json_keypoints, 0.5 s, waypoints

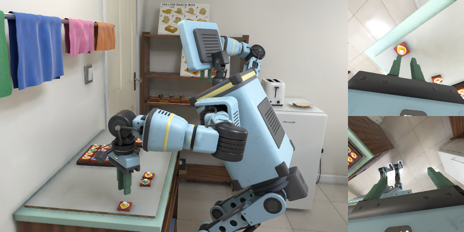R 311 -300 1133, 0 0 -100, 0 -100 0, 110. L 217 662 929, 0 -1 -100, 90 -44 1, 26. Base. Camera -266 1342 1392, 41 -87 -27, -90 -43 3
{"right": {"points": [310.5, -300.3, 1252.9, 310.5, -235.2, 1132.9, 310.5, -365.2, 1132.8]}, "left": {"points": [216.3, 662.9, 1048.9, 237.1, 652.0, 929.0, 196.1, 671.9, 928.8]}, "base": [0.0, 0.0, 0.000]}

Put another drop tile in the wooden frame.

{"right": {"points": [310.7, -300.1, 1253.0, 310.7, -235.1, 1133.0, 310.8, -365.1, 1133.0]}, "left": {"points": [205.9, 675.3, 1036.9, 226.6, 664.7, 916.9, 185.5, 684.6, 916.8]}, "base": [0.1, -0.1, 0.000]}
